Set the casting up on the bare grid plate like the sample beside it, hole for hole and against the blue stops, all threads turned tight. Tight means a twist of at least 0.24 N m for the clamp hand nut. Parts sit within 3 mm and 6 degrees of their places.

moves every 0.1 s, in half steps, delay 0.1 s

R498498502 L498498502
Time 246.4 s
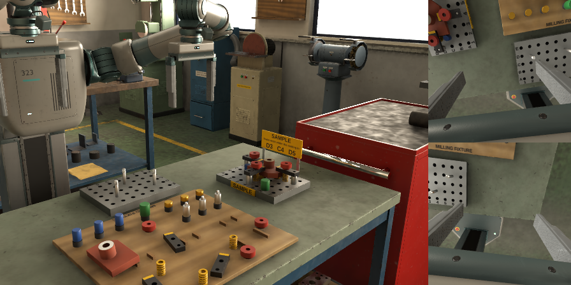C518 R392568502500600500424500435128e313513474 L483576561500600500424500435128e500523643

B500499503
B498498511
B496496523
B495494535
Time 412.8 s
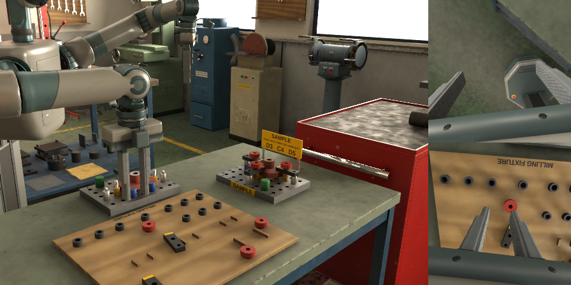C518 R454614480499600501579499562037e378547440 L475576664500600500498500400128e426523732

R542498368498504500500
R542500368498504500500
R542502368498504498500
R542508368496504498500
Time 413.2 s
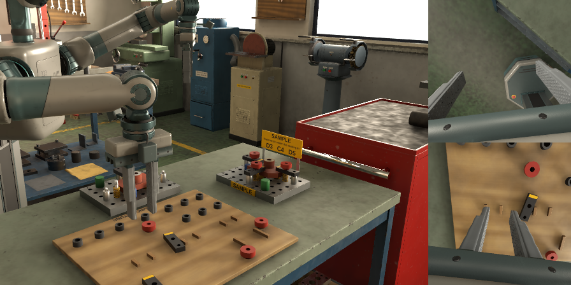C518 R461614457499600502580500560037e378548440 L475576664500600500498500400128e426523732

R541516372496504498500e545490514
R539526382496504498500
R528536413
R518542447496502498500
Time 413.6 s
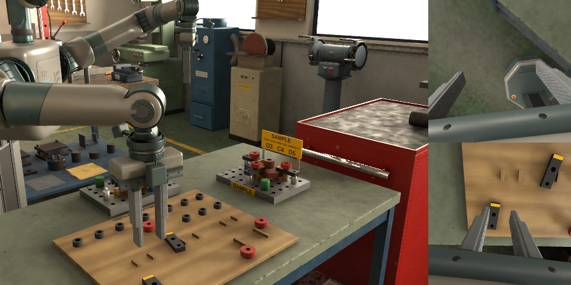C518 R468617435499600502581500558037e383548441 L475576664500600500498500400128e425523732

R507532480
R504516496
hold
hold
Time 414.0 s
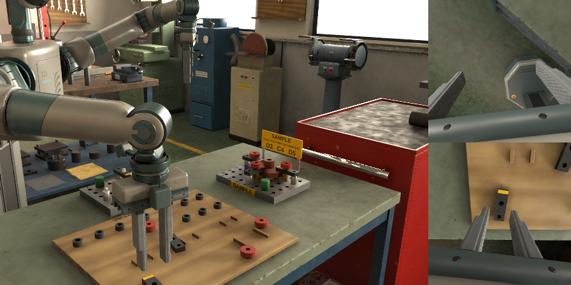C518 R470623428500600501582500557037e386549442 L475576664500600500498500400128e425523732

hold
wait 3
R498496504
hold
hold
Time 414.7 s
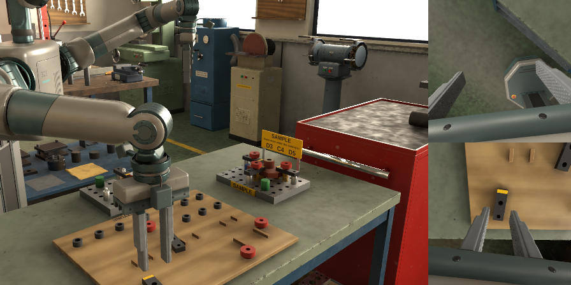C518 R471623428500600500582500557037e386549442 L475576664500600500498500400128e425523732

hold
R498516504
R498536504
R498560504
R498568504
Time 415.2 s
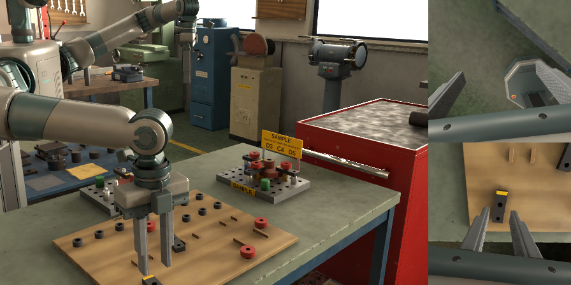C518 R471627428500600500582500557037e387550442 L475576664500600500498500400128e425523732

R498560504
R496542502
R498520502
hold
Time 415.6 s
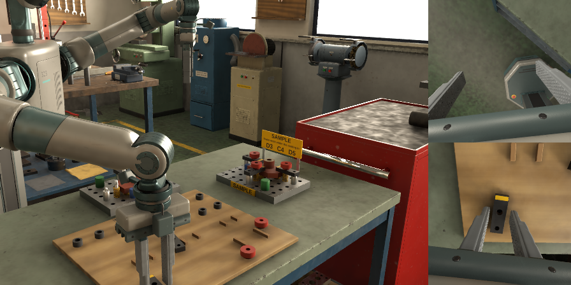C518 R471637428500600500582500557037e388553442 L475576664500600500498500400128e425523732

hold
R498498502500502500477
hold
hold
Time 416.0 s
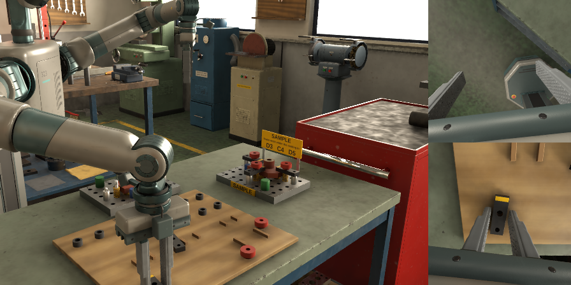C518 R471638428500600500582500557023e388554442 L475576664500600500498500400128e425523732

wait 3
R498482502
R498464502500498500500
R498432502
R496410508500492500500
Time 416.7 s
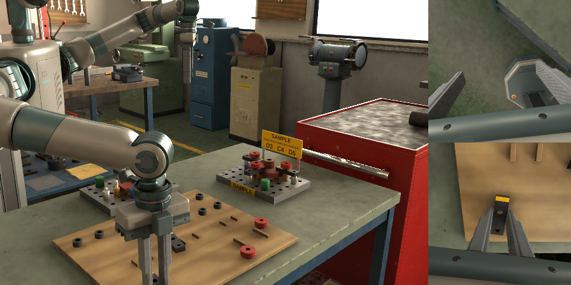C518 R471635428500600500582500557023e388553442 L475576664500600500498500400128e425523732

R495400528500480500500e492470500
R492404554500468500500e492468500
R489424583500458500500e490476498
R486446603500456500500e494480500
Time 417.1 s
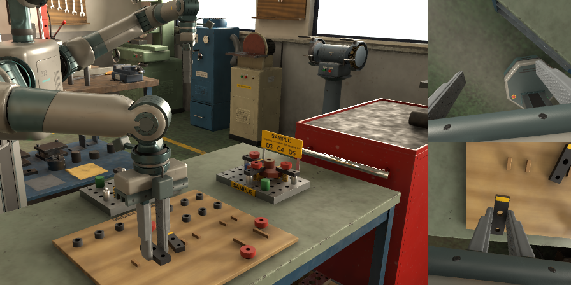C518 R470619434500600500574500567023e385549442 L475576664500600500498500400128e425523732

R483466615500454502500e496490500
R483478621500454502500e506490504
R483486623502454502500e508494504
R483492625502454500500e512490505
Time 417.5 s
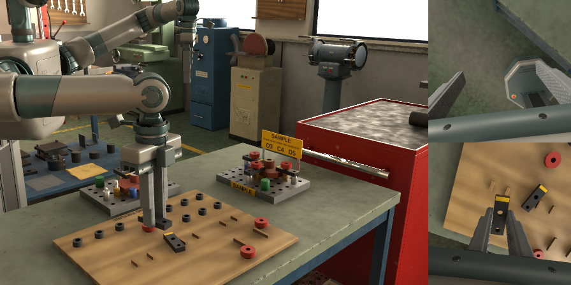C518 R468613453500600499553501585023e383546441 L475576664500600500498500400128e426523732

R483496625502454500500
R483498625502454500500
R483498623502456502500
R483498623502456502500
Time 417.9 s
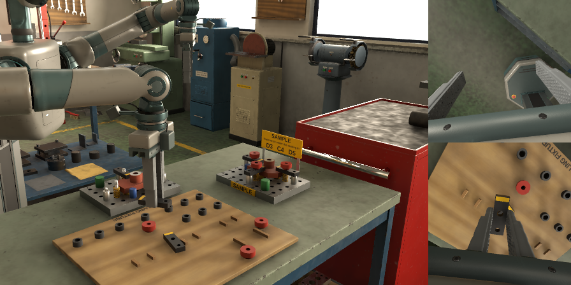C518 R465613474500600499528501596023e385545442 L475576664500600500498500400128e426523732

R483498623502454500500e549480524
R483498623502454500500e551478526
R483496623502454500500e555476530
R483496623502454500500e562476535
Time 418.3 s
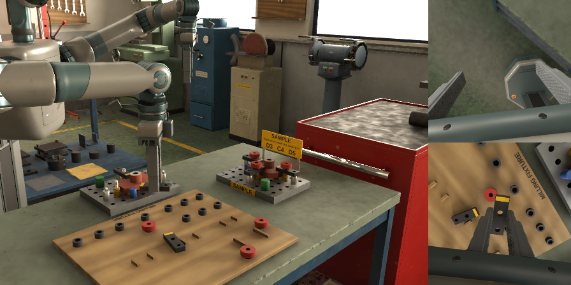C518 R463613495500600499501501600023e392542445 L475576664500600500498500400128e426523732

R483498623500454500500
R483498621500456500500
R483498621502456500500
R483498621502454500500
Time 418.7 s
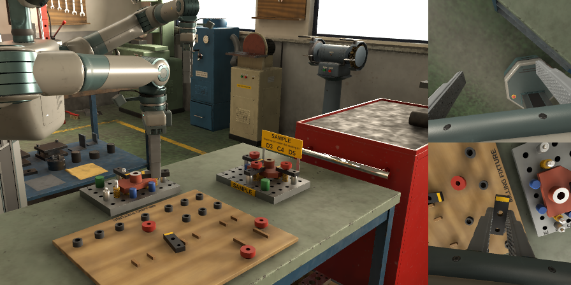C518 R460613516500600499473501596023e403538452 L475576664500600500498500400128e426523732

R483500621502454500500e579478563
R483502621500454500500e581476569
R483506619500456500500e581482575
R485512611502458500500e575492575
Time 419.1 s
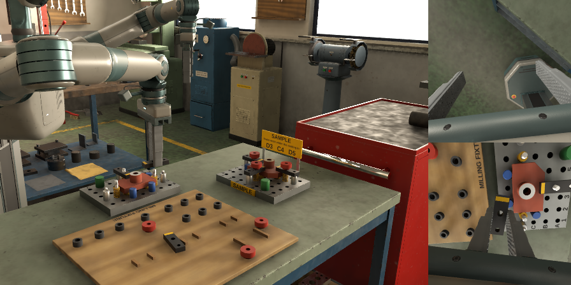C518 R458614537500600499448501585023e416534462 L475576664500600500498500400128e426523732

R487522583502468500500
R492530548502480500500
R495530520502490500500
R496520504
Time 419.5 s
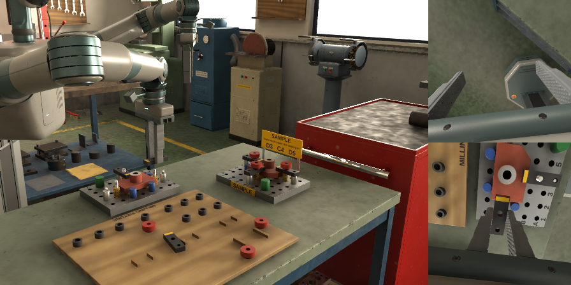C518 R456618551500600499433501574023e427533472 L475576665500600500498500400128e425523732

R498510500
R498502500500500500500
hold
hold
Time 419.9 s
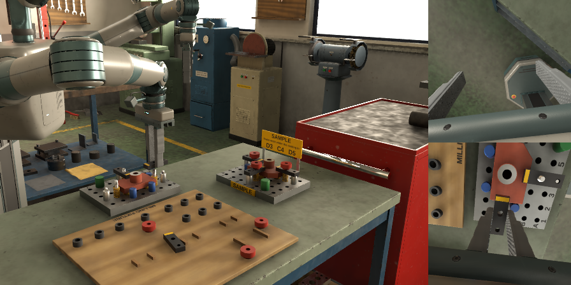C518 R456620551500600500432500574023e428535473 L475576664500600500498500400128e425523732

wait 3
R498498498
R498498496
hold
hold
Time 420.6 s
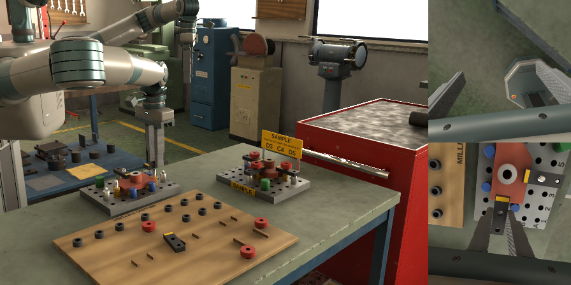C518 R456620551500600500432500574023e428535473 L475576665500600500498500400128e425523732

hold
R498500500
R498504500
R496510500
R496514500
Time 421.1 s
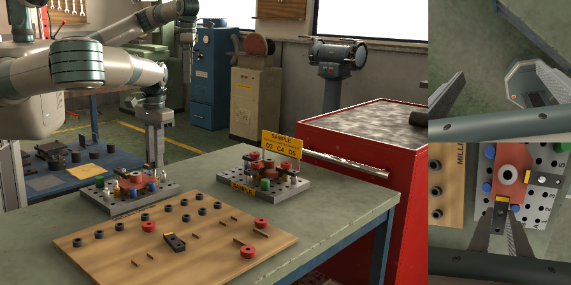C518 R456621551500600500432500574023e428536473 L475576664500600500498500400128e425523732

R496518500
R498518500
R498518500
R498518500
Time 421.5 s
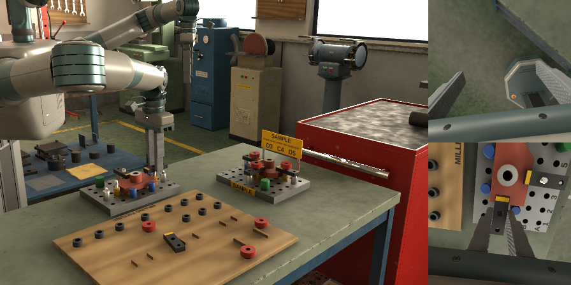C518 R456624551500600500432500574023e428537473 L475576664500600500498500400128e425523732

hold
hold
hold
R498498500
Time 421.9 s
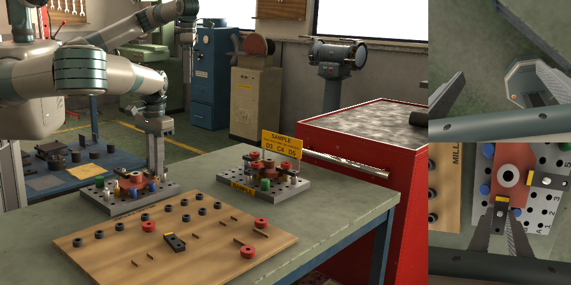C518 R456627551500600500432500574023e429539473 L475576664500600500498500400128e425523732

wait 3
R498504500
R498508500498500500510
R498508500498500500506
hold
hold
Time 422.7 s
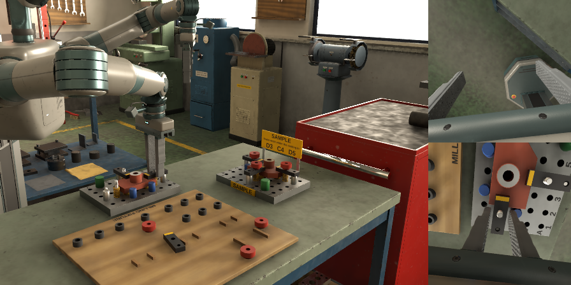C518 R456628551500600499432500574029e430540473 L475576664500600500498500400128e425523732

R498496498
R498478498
R500458496500498500500e492478496
R503440480500486500500e477470483
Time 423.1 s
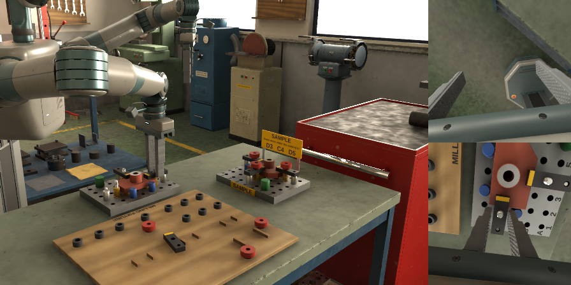C518 R456627551500600499432500574029e429539473 L475576664500600500498500400128e425523732

R508436458500470500503e463472468
R513446431500458500500e452488456
R516460415502454500500e444502446
R518476405500454502500
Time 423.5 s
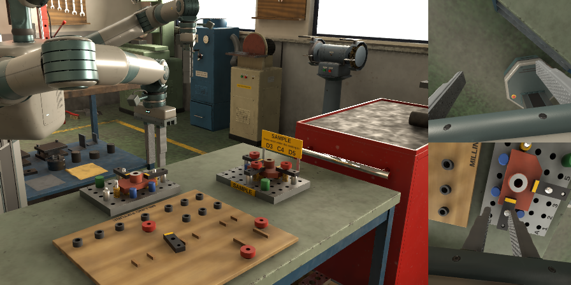C518 R458617545500600499423501563032e424535468 L475576665500600500498500400128e425523733

R520486401500454500500
R520492401500454500500
R520494403500454500503
R520496403498454500500
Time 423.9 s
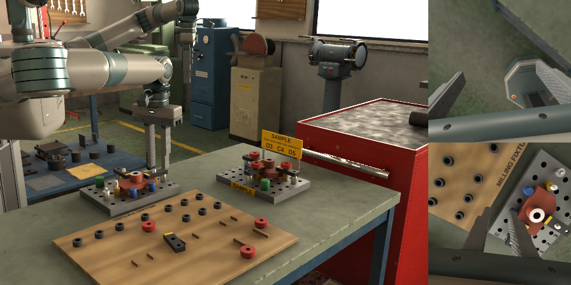C518 R461614528500600500408500539032e413538458 L475576664500600500498500400128e425523732

R520498403498454498500e455512468
R522498403498454498500
R522498401500454498500
R520500403500454500500
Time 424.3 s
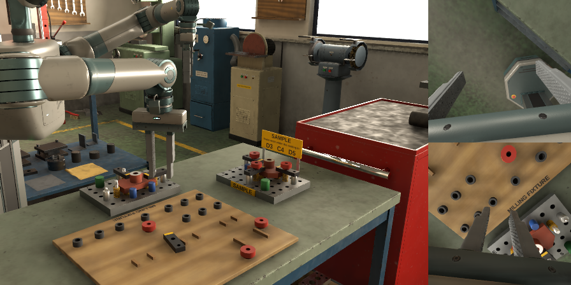C518 R465614511500600500401500513035e404541452 L475576664500600500498500400128e425523732

R520502403500454500500
R520506403498452500500
R520508403498452498500
R520518405498454498500
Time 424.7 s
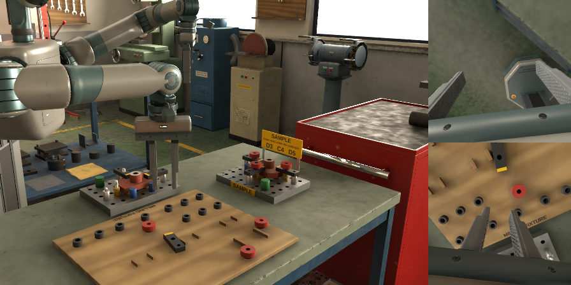C518 R469614494500600501401500485035e397545447 L475576664500600500498500400128e425523732

R518526411498456498500e484512491
R513536433498464500500
R506540460498472500500
R503530484
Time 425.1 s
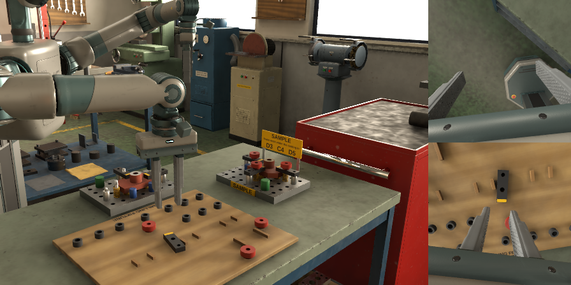C518 R473619478500600500409500459035e394547445 L475576664500600500498500400128e425523732

R500514494
R498502500500498498500
hold
R498496502
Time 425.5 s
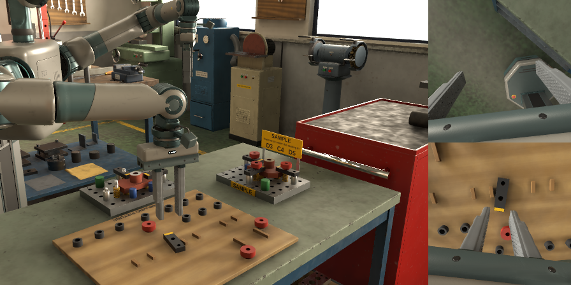C518 R473623476500600500412500453035e394549445 L475576664500600500498500400128e426523732

R498500502
R500516502
R498538500
R498558500
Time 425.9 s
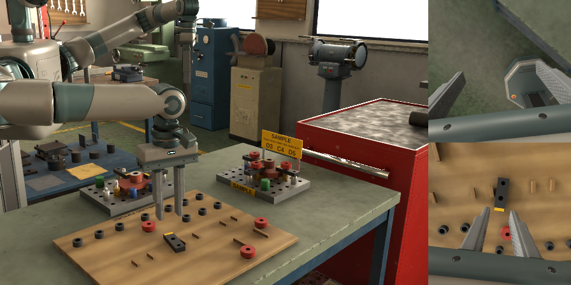C518 R473624476500600500412500453035e393549445 L475576664500600500498500400128e426523732

R498568500
R498560500
R498544502
R498524502
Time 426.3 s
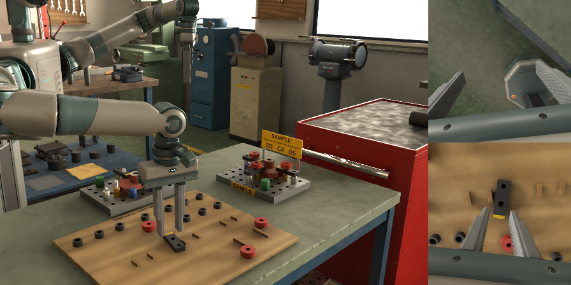C518 R473635476500600500412500453035e394553445 L475576664500600500498500400128e426523732

R498508502
hold
R498498500500500500479
hold
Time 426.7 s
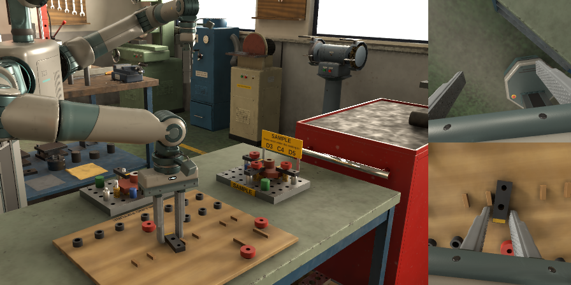C518 R473638476500600500412500453035e395554445 L475576664500600500498500400128e426523732

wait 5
R498498502
hold
R498498504
hold
hold
R498482502
R498464502
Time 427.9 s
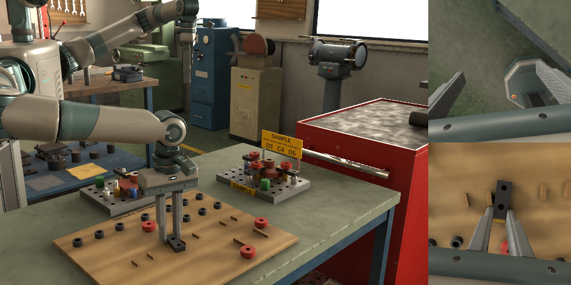C518 R473638476500600500412500453023e395554445 L475576664500600500498500400128e426523732

R498436502
R496418504500504500500e498468502
R491410512500518500500
R481414527498532500500
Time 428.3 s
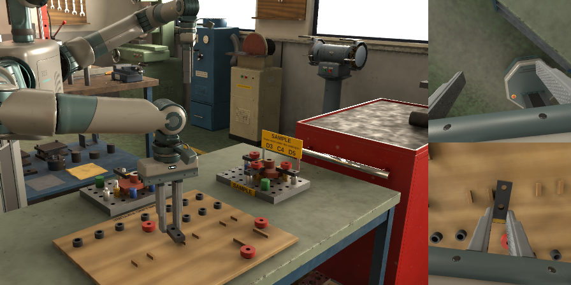C518 R473630476500600500412500453023e394551445 L475576664500600500498500400128e425523732

R468430543498542500500
R458446558500546500500
R453462566500546500500
R449472572500546502500
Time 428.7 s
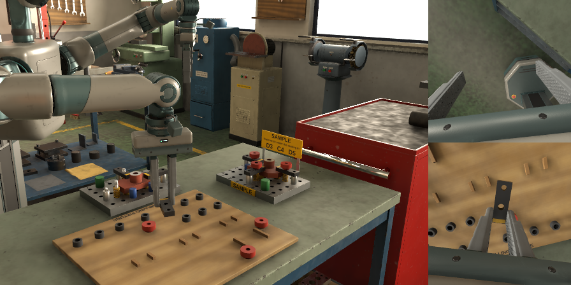C518 R469617482501600499403500474023e392547445 L475576664500600500498500400128e425523732

R447480574500546502500
R447486576502546500500
R447492574502546500500
R445494574502546500500e508486506
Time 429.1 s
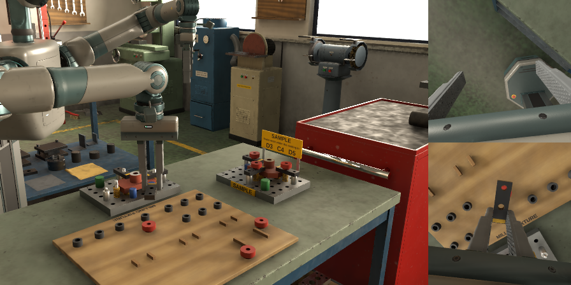C518 R460614495500600499400500502023e391545445 L475576664500600500498500400128e426523732

R445496574500546502500
R447498576500546500500
R447498576500546500500
R447500576502546500500
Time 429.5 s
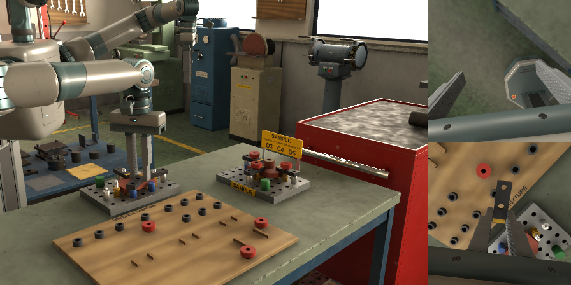C518 R451613508500600499404500529023e393543446 L475576664500600500498500400128e426523732

R445500574502546502500
R445504574502546502500e537478524
R447506574500546502500e543478526
R449512570500546500500e545480530
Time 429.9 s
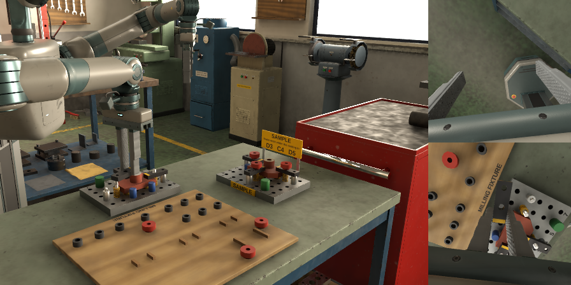C518 R442614521500600500416500554023e398541448 L475576664500600500498500400128e426523732

R460522556500536500500
R473530535500526500500
R487528517
R494520506
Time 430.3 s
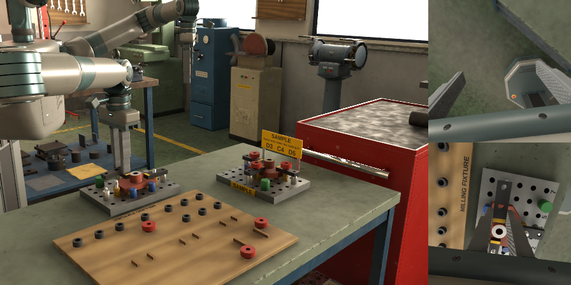C518 R435618531500600499431501572023e405539453 L475576665500600500498500400128e426523732

hold
R498502500
hold
hold
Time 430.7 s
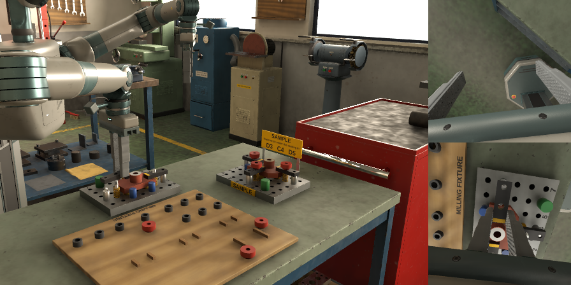C518 R435620532500600500432500574023e406540453 L475576664500600500498500400128e426523732

hold
R498502498494500506500
R496506498489500512500
R496512498489500512500
R498514500
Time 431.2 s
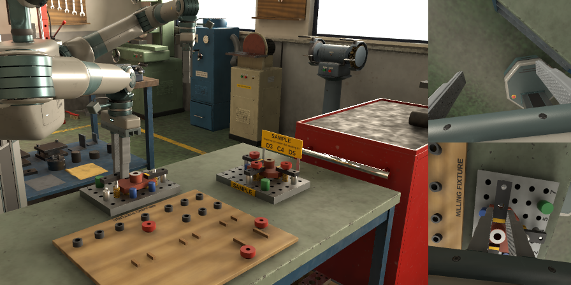C518 R435621531496600496432500573023e408540454 L475576664500600500498500400128e425523732

R498516500
R496518500
R496518500
R498518500
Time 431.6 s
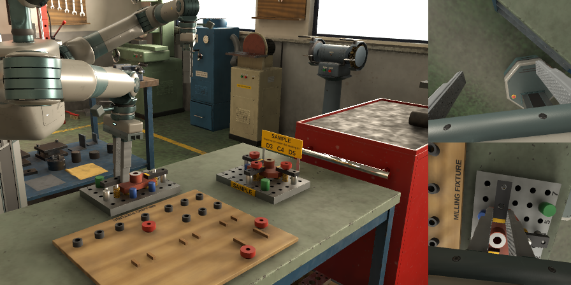C518 R434625531494600494432500574023e411541456 L475576664500600500498500400128e426523732

hold
hold
R498508500
hold
hold
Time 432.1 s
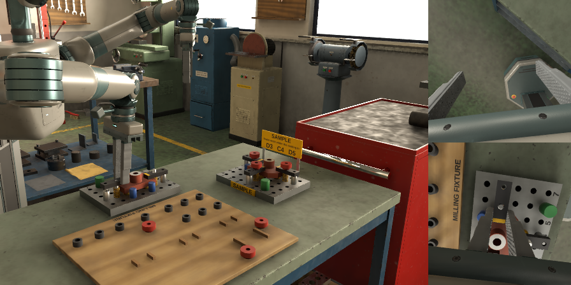C518 R434626531493600493432500574023e412541457 L475576665500600500498500400128e426523732

R498504500
R500498502
R502498502
hold
R500500502
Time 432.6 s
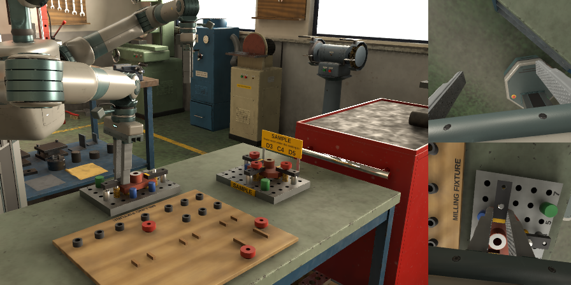C518 R435626531493600494432500574023e412542457 L475576664500600500498500400128e426523732

R498502500
R496504500
hold
hold
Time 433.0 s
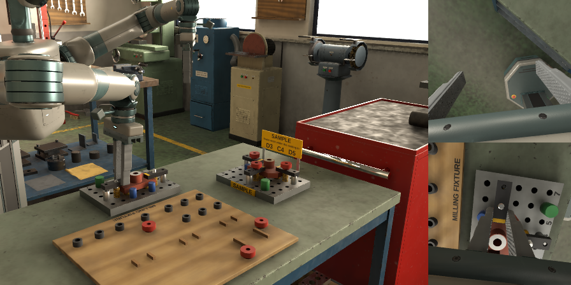C518 R435627531494600494432500574023e412542457 L475576664500600500498500400128e426523732

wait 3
R498502500
R498508500500500500510
R498508502500500500506
hold
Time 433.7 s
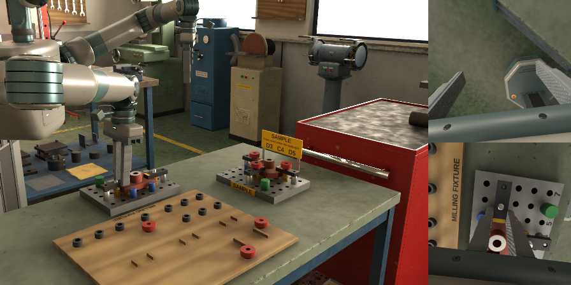C518 R435627531494600494432500574033e412543456 L475576664500600500498500400128e425523732

hold
R500496500
R500480500e500484504
R504460498500498500500
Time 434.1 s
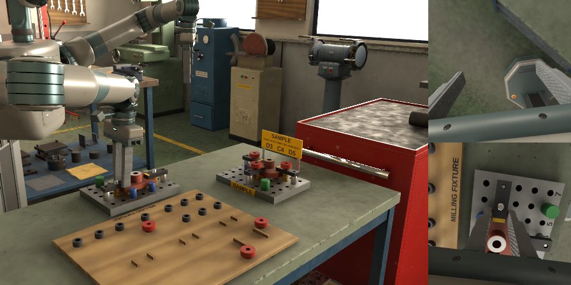C518 R435628531494600494432500574029e412543457 L475576664500600500498500400128e426523732

R521440485500490500500
R545432468502478500504
R570442445504470500500
R585460426504466500503
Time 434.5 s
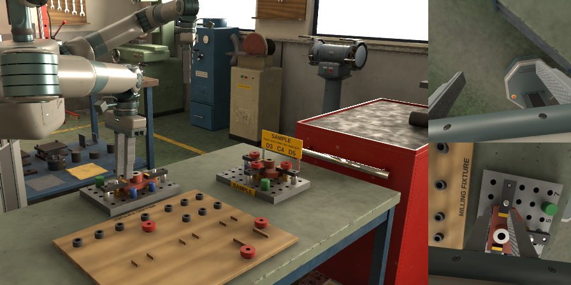C518 R438620529494600494428500570034e410539456 L475576665500600500498500400128e426523732

R593478416504464500500e475508483
R594488414502462500500e486508489
R596492414502462498500e494508494
R596496412502462498505e502514498
